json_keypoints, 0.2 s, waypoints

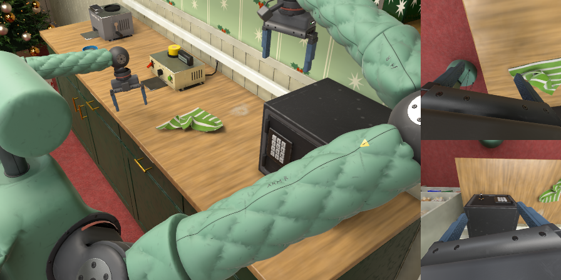R 693 -161 554, 0 0 -100, 0 100 0, 110. L 736 582 103, -2 -23 -97, 82 -56 11, 110. Camera -107 -620 983, 60 53 -60, 66 -75 -1
{"right": {"points": [693.7, -160.3, 674.5, 693.3, -225.6, 554.6, 693.4, -95.6, 554.3]}, "left": {"points": [738.0, 608.6, 219.5, 789.0, 545.3, 109.9, 682.1, 617.8, 95.4]}}

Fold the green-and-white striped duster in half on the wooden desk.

{"right": {"points": [692.8, -160.6, 674.5, 692.6, -225.8, 554.7, 692.7, -95.8, 554.4]}, "left": {"points": [753.1, 599.2, 216.3, 798.9, 534.1, 105.4, 700.4, 618.0, 91.8]}}
